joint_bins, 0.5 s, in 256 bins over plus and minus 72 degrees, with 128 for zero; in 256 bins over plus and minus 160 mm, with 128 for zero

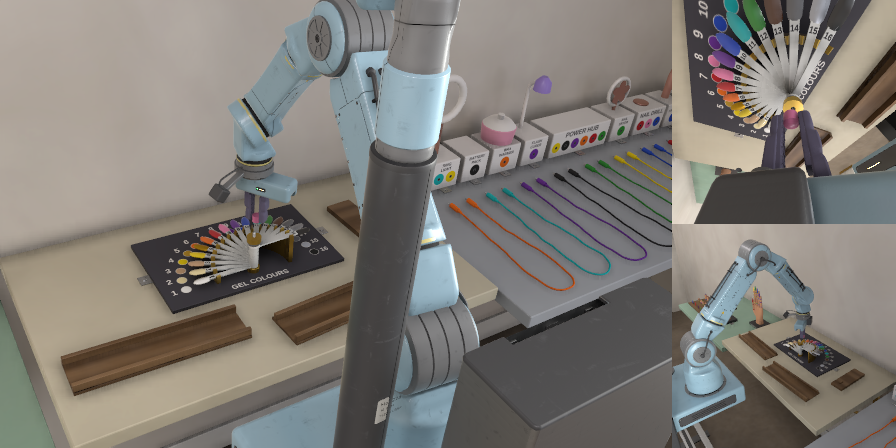R joints 6 35 7 105 -19 46 47, 563 -12 930, 1 0 -100, -81 -59 -1, 15. Torso joints 524. Base. Camera -444 513 1679, 68 -48 -56, -53 -84 8

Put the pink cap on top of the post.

127 129 128 132 129 123 130 1 128 128 128 128
